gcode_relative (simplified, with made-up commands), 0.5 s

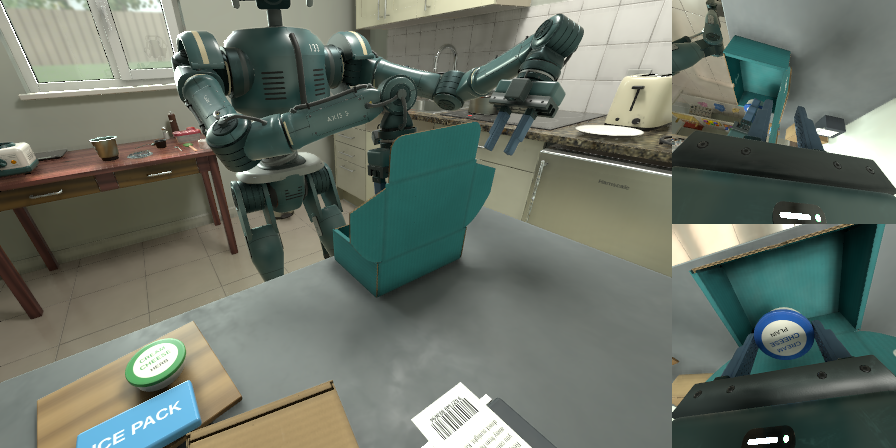R 514 21 939, 13 -1 -99, 1 100 0, 74. L 578 218 1042, -1 -50 -87, 100 0 -2, 32. Base. Camera 925 -370 1203, -76 45 -47, 52 85 -4

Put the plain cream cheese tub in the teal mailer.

T1 G91 G1 X2.7 Y54.1 Z-74.1 A0.2 B0.0 C-0.1 S70.7
